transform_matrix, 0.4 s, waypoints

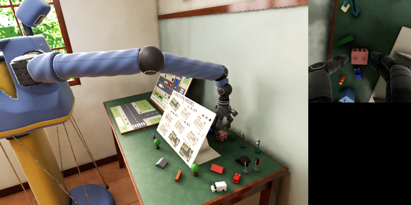R 1003 -416 55, -1 1 -100, -96 -28 0, 63, tips 0 -44 176, 15 42 178, -15 42 178. Base. Camera 384 -1256 702, 23 89 -39, 95 -29 -10
matrix: 0.280 -0.960 -0.006 1.003 -0.960 -0.280 0.009 -0.416 -0.010 0.003 -1.000 0.055; gripper: 0.063; thumb: 0.000 -0.044 0.176; index: 0.015 0.042 0.178; middle: -0.015 0.042 0.178
base: 0.000 0.000 0.000

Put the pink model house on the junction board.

matrix: 0.280 -0.960 -0.002 1.003 -0.960 -0.280 0.008 -0.416 -0.008 0.000 -1.000 0.037
